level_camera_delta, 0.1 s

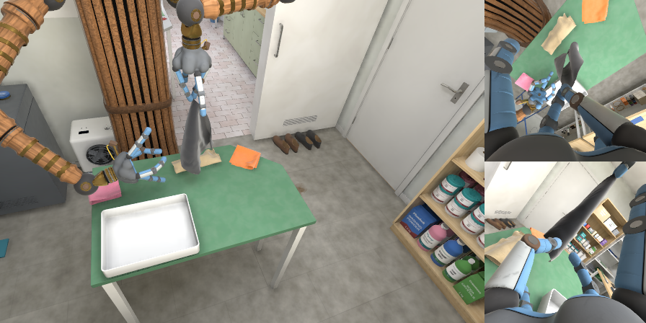R -260 798 800, 84 -9 53, 53 0 -85, 28, tips 0 -24 179, 144 0 160, 0 24 179, -146 0 158. L -128 555 888, 0 100 0, 92 0 40, 0, tips 0 0 179, 116 0 177, -5 -13 184, -115 0 177. Base. Camera 1860, 7 70 71, 100 -9 0

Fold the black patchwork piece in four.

R502498498500500500501t500500500i503500497m500500500r500500500 L499499503500515500500t500484490i500500500m505533479r500500500
